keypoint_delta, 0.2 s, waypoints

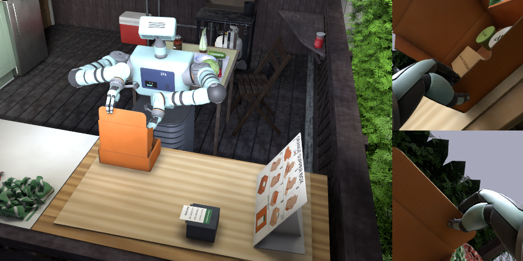R -328 967 1548, -12 86 -49, -20 -50 -84, 2, tips 13 32 105, 17 47 106, 4 46 106. L -174 1190 1657, -5 98 -21, 23 21 95, 19, tips 13 -24 105, 18 -55 105, 3 -55 105. Base. Camera 1263, 2 56 83, 100 -4 0

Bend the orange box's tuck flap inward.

R500500500499498497501503504t501508497i500495498m500497498 L500500500499498496501500504t500496500i500501500m500502500
